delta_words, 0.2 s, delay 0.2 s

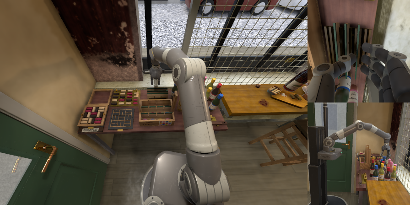R 17 681 705, 0 100 2, -4 -2 100, 10, tips 0 -18 176, 30 15 178, 0 16 178, -30 16 178. Base. Camera 1664, 0 80 60, 100 0 0

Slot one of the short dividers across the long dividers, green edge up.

R down 31 away 1 tipaway 0 open 1t500500500i500500500m500500500r500500500 B500500500
